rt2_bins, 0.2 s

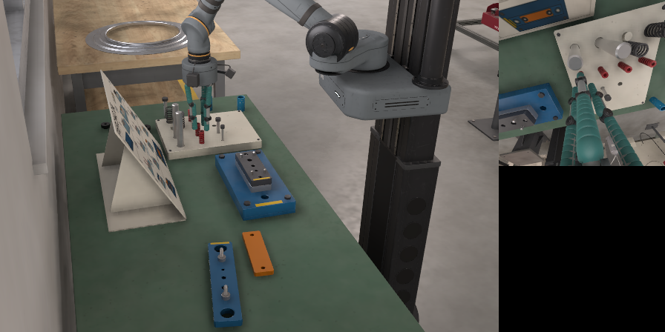R 478 -161 88, 0 0 -100, 57 -82 0, 26. Base. Camera 685 1518 879, -18 -86 -48, -98 20 1

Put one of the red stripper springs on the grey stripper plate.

0 128 128 113 128 128 128 202 128 128 128
